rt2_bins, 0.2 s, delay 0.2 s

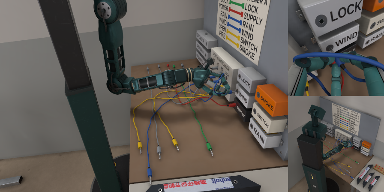R 462 -249 134, 67 -60 -44, -73 -41 -55, 13, tips 0 -12 150, 14 8 151, -13 8 152. Base. Camera -55 -872 605, 21 83 -52, 94 -31 -11

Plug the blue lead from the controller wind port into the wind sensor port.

0 128 128 128 128 128 128 255 128 128 128 128 128 128 128 128 128 128 128 128
